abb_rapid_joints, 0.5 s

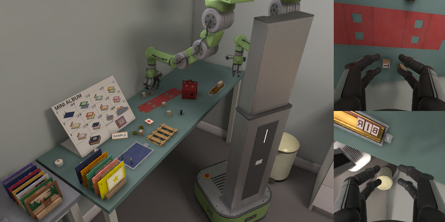R joints 9 -27 68 51 36 -111 61, 445 -254 91, 0 0 -100, 83 -56 0, 39, tips 18 -27 146, 18 28 147, -18 27 147, -18 -27 147. L joints 19 22 19 47 142 107 62, 552 379 69, -3 5 -100, -43 90 6, 39, tips 18 28 147, 18 -28 146, -18 -28 147, -18 27 146. Torso joints 839. Base. Camera -915 881 925, 76 -32 -56, -40 -92 -2
T_ROB_R: MoveAbsJ [8.9,-27.2,67.7,51.0,36.4,-111.2,61.3], vmax, fine, tool0;
T_ROB_R: g_MoveTo 39.0;
T_ROB_R: Set_thumb [18.4,-27.4,146.2];
T_ROB_R: Set_index [18.4,27.6,146.7];
T_ROB_R: Set_middle [-18.4,27.5,146.5];
T_ROB_R: Set_ring [-18.4,-27.2,146.5];
T_ROB_L: MoveAbsJ [19.4,22.3,18.8,47.1,142.4,107.4,61.6], vmax, fine, tool0;
T_ROB_L: g_MoveTo 39.1;
T_ROB_L: Set_thumb [18.4,27.5,146.7];
T_ROB_L: Set_index [18.4,-27.6,146.5];
T_ROB_L: Set_middle [-18.4,-27.5,146.7];
T_ROB_L: Set_ring [-18.4,27.3,146.5];
Set_torso [839.4];
Set_base [0.0,0.0,0.0];

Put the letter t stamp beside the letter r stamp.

T_ROB_R: MoveAbsJ [8.8,-27.2,67.7,51.1,36.3,-111.3,61.3], vmax, fine, tool0;
T_ROB_R: g_MoveTo 39.1;
T_ROB_R: Set_index [18.4,27.7,146.7];
T_ROB_R: Set_middle [-18.4,27.3,146.4];
T_ROB_R: Set_ring [-18.4,-27.3,146.4];
T_ROB_L: MoveAbsJ [19.4,22.5,18.6,47.0,142.8,107.0,61.9], vmax, fine, tool0;
T_ROB_L: g_MoveTo 39.0;
T_ROB_L: Set_thumb [18.4,27.6,146.7];
T_ROB_L: Set_index [18.4,-27.0,146.4];
T_ROB_L: Set_middle [-18.4,-27.9,146.6];
T_ROB_L: Set_ring [-18.4,27.3,146.1];
Set_base [0.0,0.1,0.0];
